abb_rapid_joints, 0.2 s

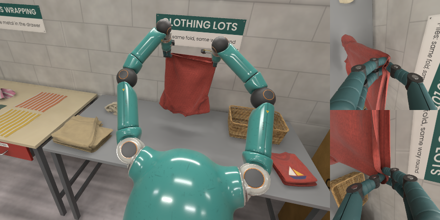R joints 155 40 -71 59 -110 85 -133, 677 -29 514, 85 4 -53, 53 4 85, 0, tips 0 -8 145, 12 1 146, -12 4 146. L joints 160 58 -83 52 -93 92 29, 662 240 521, 70 4 -71, 71 4 70, 0, tips 0 8 145, 12 -3 147, -12 -3 148. Torso joints 358. Base. Camera -443 -35 828, 83 21 -52, 27 -96 4
T_ROB_R: MoveAbsJ [154.6,40.5,-71.3,58.5,-109.9,85.0,-132.8], vmax, fine, tool0;
T_ROB_R: g_MoveTo 0.0;
T_ROB_R: Set_thumb [0.0,-7.9,144.6];
T_ROB_R: Set_index [11.5,1.3,146.3];
T_ROB_R: Set_middle [-11.5,3.8,146.4];
T_ROB_L: MoveAbsJ [160.4,58.5,-82.8,52.2,-92.5,92.1,29.5], vmax, fine, tool0;
T_ROB_L: g_MoveTo 0.0;
T_ROB_L: Set_thumb [0.0,8.3,145.4];
T_ROB_L: Set_index [11.5,-3.5,146.5];
T_ROB_L: Set_middle [-11.5,-3.1,147.5];
Set_torso [357.8];
Set_base [0.0,0.0,0.0];

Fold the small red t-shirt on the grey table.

T_ROB_R: g_MoveTo 0.3;
T_ROB_R: Set_thumb [0.0,16.3,130.4];
T_ROB_R: Set_index [11.5,-17.9,135.4];
T_ROB_R: Set_middle [-11.5,-15.7,135.6];
T_ROB_L: MoveAbsJ [160.4,58.5,-82.7,52.2,-92.5,92.1,29.5], vmax, fine, tool0;
T_ROB_L: g_MoveTo 0.5;
T_ROB_L: Set_thumb [0.0,-17.9,129.7];
T_ROB_L: Set_index [11.5,17.1,134.7];
T_ROB_L: Set_middle [-11.5,19.3,134.3];
Set_base [-0.1,0.0,0.0];
